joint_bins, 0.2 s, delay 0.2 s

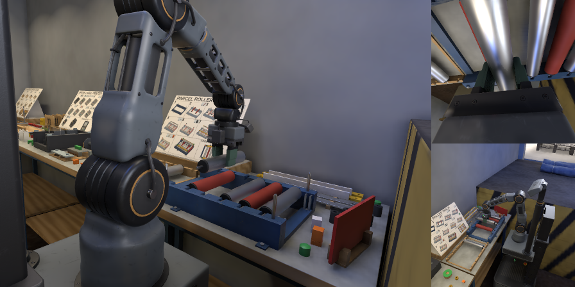R joints -6 5 116 0 59 7, 427 37 127, 0 1 -100, -3 -100 -1, 37. Torso joints 434. Base. Camera -189 -356 299, 81 56 -17, 58 -81 6

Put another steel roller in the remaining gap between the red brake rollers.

130 133 132 128 119 126 0 128 128 128 128
